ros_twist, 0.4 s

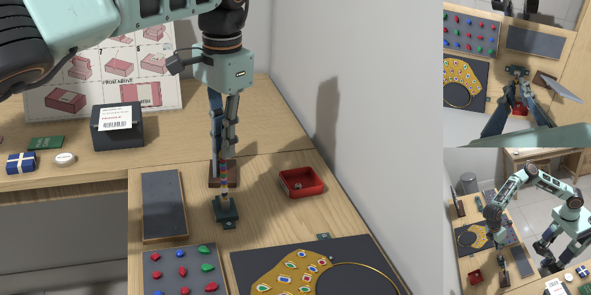R 597 59 155, 0 -1 -100, -35 94 -1, 12. Base. Camera 404 -637 594, 22 82 -52, 96 -27 -2

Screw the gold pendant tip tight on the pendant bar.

twist: {linear: {x: 0.000, y: 0.000, z: 0.000}, angular: {x: 0.00, y: 0.00, z: -1.39}}
gripper: {position: 0.000}
cmd_vel: {linear: {x: 0.000, y: 0.000}, angular: {z: 0.000}}
